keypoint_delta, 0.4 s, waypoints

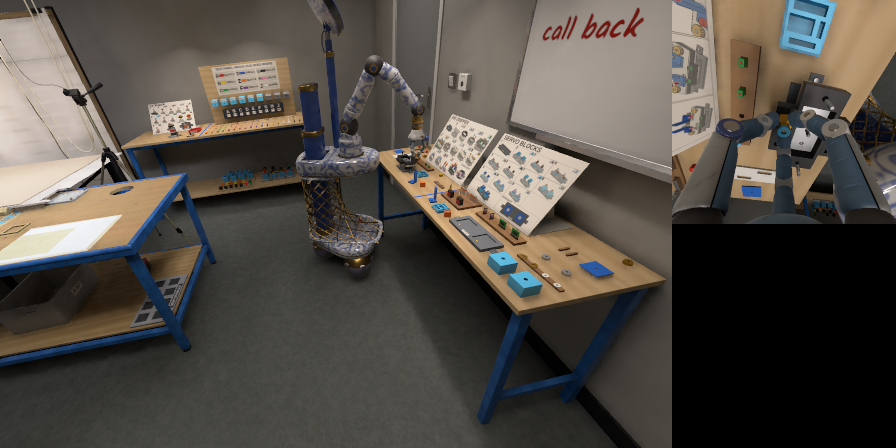R 415 582 1637, 0 100 0, -99 0 13, 11, tips 0 -14 146, 12 7 146, -11 6 147. Base. Camera 1392, -5 53 85, 100 9 0

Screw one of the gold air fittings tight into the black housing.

R499505501489500502511500499t500510495i487493492m514493492 B500500500
